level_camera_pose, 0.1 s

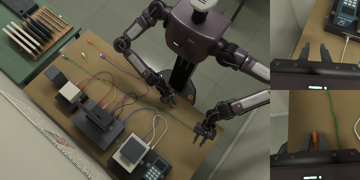R 249 1452 445, 49 77 -41, -65 0 -76, 23. L 338 1255 155, -28 76 -58, -91 -1 42, 29. Base. Camera 1475, -1 93 36, 100 1 0
R562863361549577459435500424023 L585814289472576442409499542029 B500500500

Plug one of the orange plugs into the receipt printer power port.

R562864361549577459435500424023 L584813289
